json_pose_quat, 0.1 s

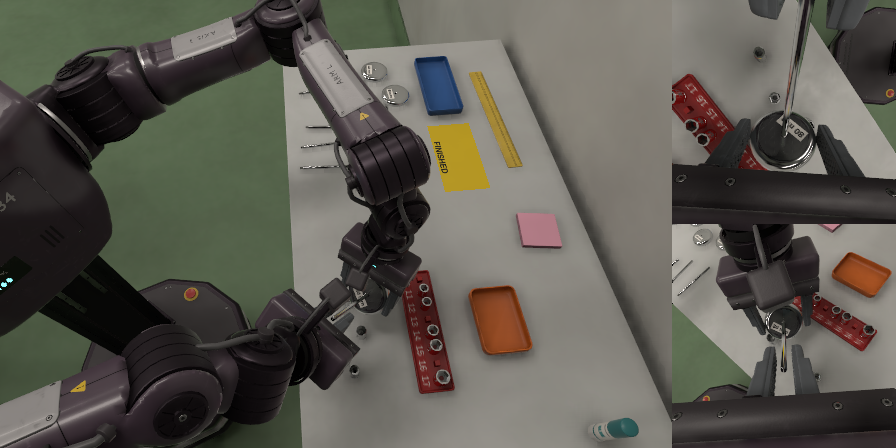R 520 194 1051, 0 65 -76, 99 -10 -8, 16. L 520 275 957, 0 -25 -97, -100 0 0, 69. Camera 632 39 1623, -30 41 -86, 82 58 -1
{"right": {"position": [0.520, 0.194, 1.051], "rotation": [0.257, -0.705, -0.621, -0.229], "gripper": 0.016}, "left": {"position": [0.520, 0.275, 0.957], "rotation": [0.087, 0.701, -0.703, 0.089], "gripper": 0.069}}

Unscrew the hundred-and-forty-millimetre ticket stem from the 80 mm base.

{"right": {"position": [0.519, 0.195, 1.050], "rotation": [0.298, -0.827, -0.447, -0.167]}, "left": {"position": [0.520, 0.275, 0.958], "gripper": 0.059}}
